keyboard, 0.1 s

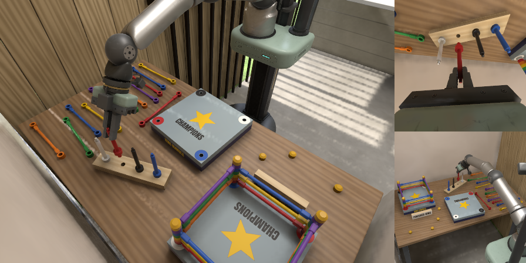R -247 485 430, -25 83 -50, 90 0 -44, 10. Base. Camera 654, -2 74 67, 100 2 0

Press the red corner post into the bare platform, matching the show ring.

> a2 r25 w4 j1 x10
